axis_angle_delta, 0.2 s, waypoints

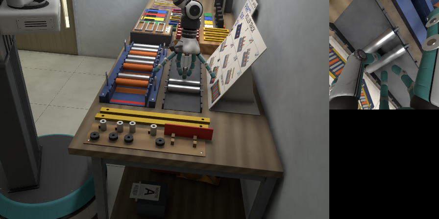R 630 -227 863, -8 -19 -98, 36 91 -20, 37, tips 0 -27 146, 113 -37 129, 16 22 146, -15 21 146, -112 -36 129. Base. Camera 221 -1242 1425, 26 78 -56, 96 -27 6

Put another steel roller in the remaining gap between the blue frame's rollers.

position: 0.0 0.0 -1.5; thumb: 0.0 0.0 0.0; index: -0.1 0.1 0.1; middle: 0.0 0.0 0.0; ring: 0.0 0.0 0.0; little: 0.0 0.0 0.0
base: 0.0 0.0 0.0
